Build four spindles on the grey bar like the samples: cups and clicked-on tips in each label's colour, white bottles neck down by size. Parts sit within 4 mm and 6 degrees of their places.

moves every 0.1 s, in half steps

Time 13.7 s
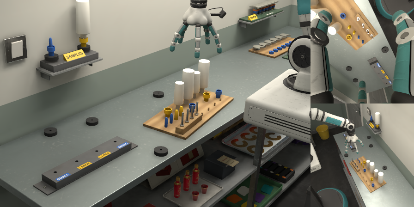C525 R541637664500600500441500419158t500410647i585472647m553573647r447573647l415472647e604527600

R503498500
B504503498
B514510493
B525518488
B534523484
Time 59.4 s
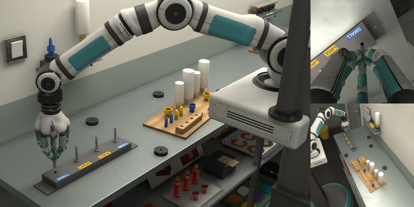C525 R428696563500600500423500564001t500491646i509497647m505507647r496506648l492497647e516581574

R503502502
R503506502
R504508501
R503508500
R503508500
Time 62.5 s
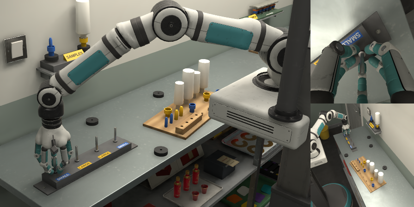C525 R427708564500600500423500564028t500478647i521493647m513518647r487518647l479493647e513589574

R504476501
R503452500
R502432501
R502426504t500501500i498501500m499499500r501499500l501500500
R499440522502500501500t500504500i495502500m497496500r503496500l505501500
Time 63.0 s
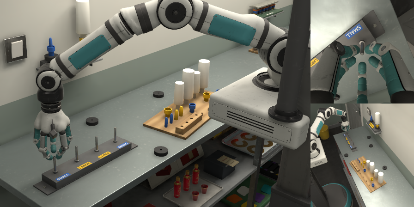C525 R427693564499600500423499564026t500479647i520493647m513517647r488517647l480494647e516581574

R493462545503500502500t500504498i494502497m496495497r504495497l506502497
R488484569508500509500t500501500i498501500m500499500r501499500l501500500
R484500588516500519500t500501500i499501500m500499500r500499500l501500500
R483510595517500520500t500507497i489504495m494492495r506491495l510503495
R482514600516500519500t500500501i499500500m500501500r500500501l499500500
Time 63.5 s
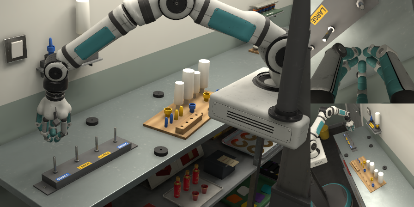C525 R422692587487599511424483563012t500485645i512496645m508511644r492510644l487496644e517576581

R481516601516500519500t500501499i497501498m498498499r502498499l502501499
R481514601516500519500t500506497i491503495m495493496r505493495l509503496
R481514601516500519500t500499501i504499502m501502502r498502501l498499502
R481514601517500518500
R483516595518500519500m503504503
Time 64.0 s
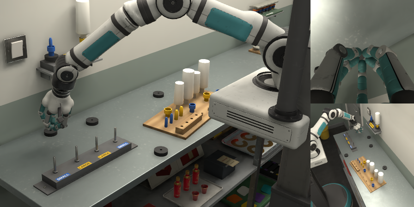C525 R416697615470592525429461559015t500484646i514495646m509513646r491512645l486495646e517578591

R482514590517500520500
R487514580516500519500
R489518572512500517500
R489528557509500512500
R493538545
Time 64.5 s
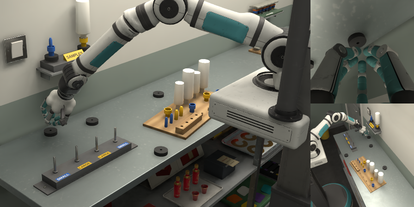C525 R411703635458584535435446554018t500483647i516495647m510514647r490513646l484494646e515584599

R495530526
R500512510
hold
hold
hold
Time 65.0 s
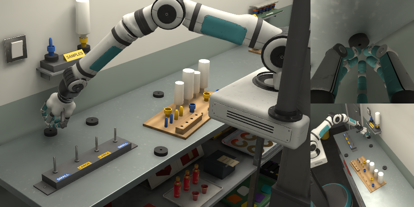C525 R411707637458584535436445554018t500483647i516495647m510514647r490513646l484494646e514588600

R491504508
R481510518
R481516518
R485516514
R494514508
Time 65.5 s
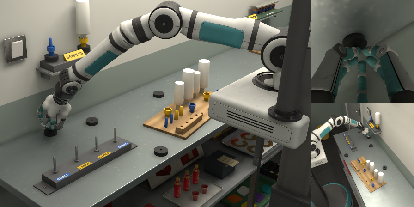C525 R406711641458584535436446554018t500483647i516495647m510514647r490513646l484494646e513596602

R499512504
R502508501
R506504499
R512502494497500498500
R520502487495500494500
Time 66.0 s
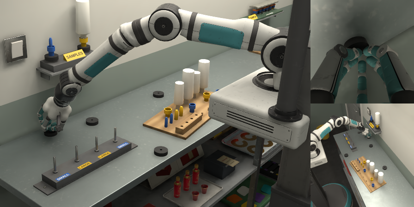C525 R407712640459585534435447555016t500486645i516495647m510514647r490513646l484494646e513598602

R530500480493500490500t500496502
R538500473491500488500t500495502
R542500471490500487500t500494503
R546500469488500486500t500493503
R544498468488500486500t500498501
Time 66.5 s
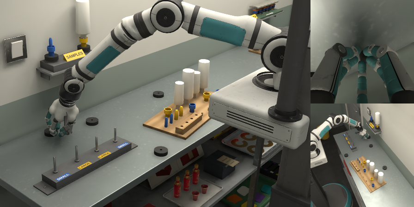C525 R417713633470592526429460559019t500481648i516495647m510514647r490513646l484494646e514591601

R544498468488500486500t500501499
R540498470488500486500t500502499
R537498475488500489500t500502499
R531498479490500490500
R525498484493500492500t500499500i502499500m502502500r499502500l498500500
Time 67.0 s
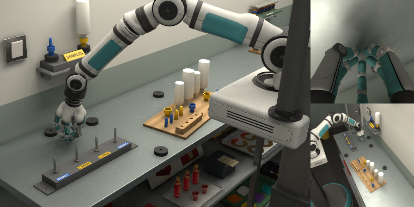C525 R427714625480597516426474562018t500483647i516495647m510514647r490513646l484494646e515586600

R513492492496500495500t500495500i505498500m504505500r497505500l494499500
R507486498498500496500t500491500i508497500m505507500r495508500l491498500
R511484496491500488500t500489500i510497500m506509500r493509501l489497500
R514486491484500481500t500489500i512496500m507510500r493510501l489496500
R512492491480500477500t500489500i512496500m507510500r493510500l489496500
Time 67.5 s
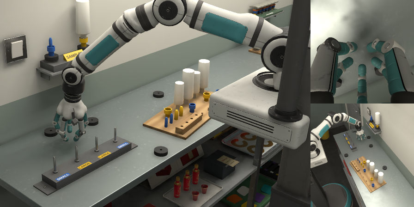C525 R430711623491599508424488563044t500469647i528491646m517524646r483524647l472491646e515586601

R509494494480500477500t500489500i512496500m507510500r493510500l488496500
R507496498488500486500t500491500i509497500m506508500r494508500
hold
hold
hold
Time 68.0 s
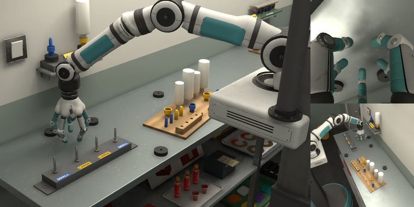C525 R431711622500600500423500564066t500459647i539487647m524533646r476533647l462488646e514591603

hold
R496498505504500505500t500502500i498501500m499499500r501498500l501500500
R491496508507500510500t500505500i495502500m497496500r503495500l504501500
R490494510509500512500t500508500i492503500m495493500r505493500l508502500
R489494512509500512500t500510500i490503500m494491500r507491500l510503500
